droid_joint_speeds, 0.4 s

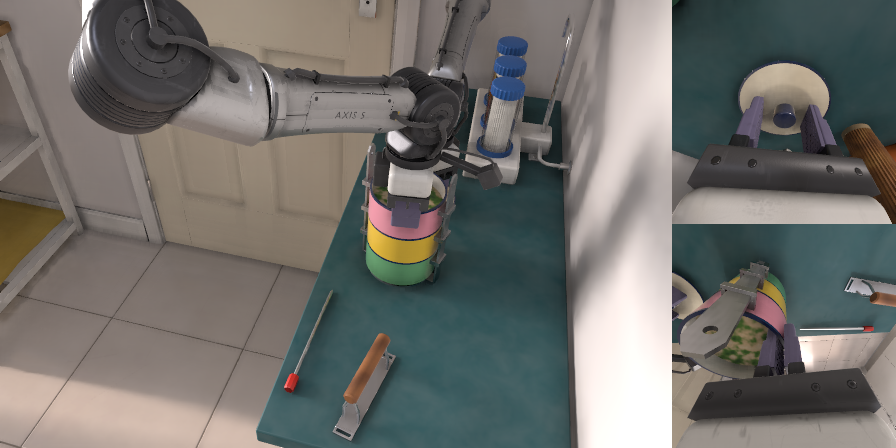R joints 40 39 -85 100 46 -72 -140, 382 -173 151, 0 0 -100, 46 -89 0, 6. L joints 28 17 -87 79 31 -67 -45, 310 40 31, 0 0 -100, -88 48 0, 48. Torso joints 624. Base. Camera 653 -719 681, -43 60 -67, 81 59 1

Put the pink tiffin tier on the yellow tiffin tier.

[-0.01, -0.01, 0.00, -0.02, -0.01, 0.01, 0.00, 0.79, 0.00, 0.00, 0.00, -0.01, 0.00, 0.01, 0.00, 0.92, 0.000, 0.000, 0.000, 0.000]
